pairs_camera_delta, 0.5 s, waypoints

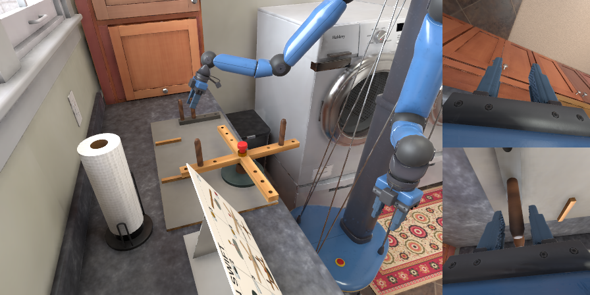R -144 -212 1336, -40 84 37, 36 51 -78, 41. L 455 197 764, 2 85 53, 49 45 -75, 45. Base. Camera 683, -4 -82 -56

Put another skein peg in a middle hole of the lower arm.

R: position x=+0 y=-3 z=-2 grip=-40 | L: position x=+0 y=+0 z=+0 | base forward=+0 left=+0 turn_left=+0.0
